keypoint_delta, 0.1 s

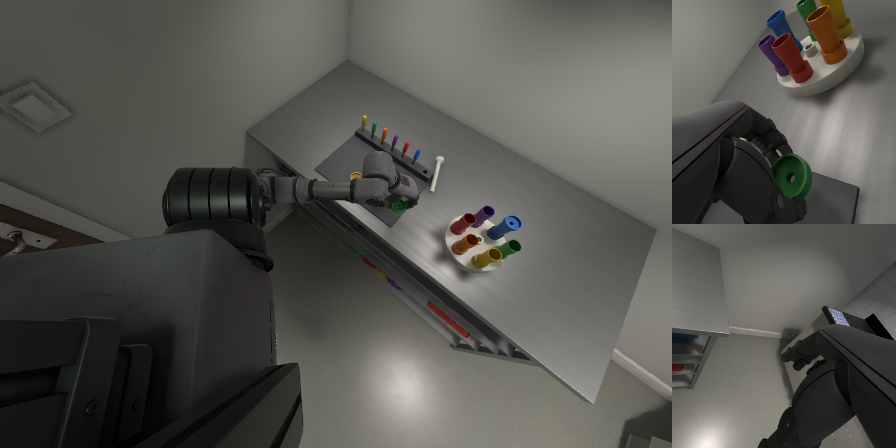R 380 390 -393, 0 100 0, 99 0 15, 96, tips 15 -12 123, 26 105 124, 5 106 125, -16 106 122, -40 102 103. L 214 684 373, 0 100 1, -99 0 -10, 42, tips 14 -18 124, 23 -75 125, 5 -74 125, -11 -40 59, -27 -38 54. Base. Head 81 66. Camera 1617, 0 91 41, 100 0 0

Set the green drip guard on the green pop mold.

L533469483515500502485500498t501493500i500504500m500503500r500499498l500499499 B500500500
